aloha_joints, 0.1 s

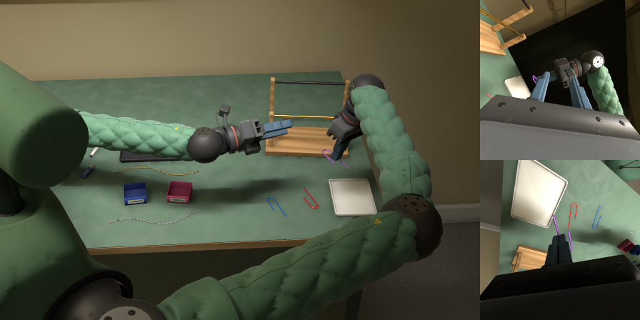R joints 86 13 -92 64 101 -81 141, 926 85 938, -14 20 -97, -99 1 14, 1. L joints 47 55 -62 120 -23 -35 140, 818 175 1029, 91 -41 3, -25 -52 82, 40. Torso joints 684. Camera -154 -733 2025, 52 57 -64, 74 -67 0
[0.814, 0.955, -1.081, 2.100, -0.394, -0.605, 2.450, 0.37, 1.498, 0.224, -1.613, 1.119, 1.766, -1.411, 2.466, 0.01, 0.684]

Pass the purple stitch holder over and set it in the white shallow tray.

[0.813, 0.955, -1.084, 2.096, -0.402, -0.603, 2.457, 0.37, 1.504, 0.216, -1.700, 1.106, 1.676, -1.372, 2.557, 0.00, 0.685]
